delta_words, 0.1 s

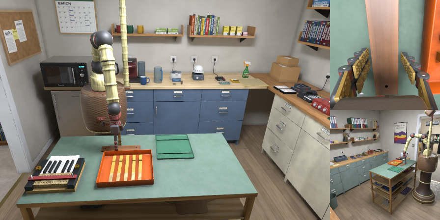R -300 829 1189, 0 100 1, 8 1 -100, 65. Base. Camera 853, 1 42 91, 100 -2 0

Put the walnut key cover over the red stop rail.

R down 1 away 1 tipaway 0 close 16 B500500500
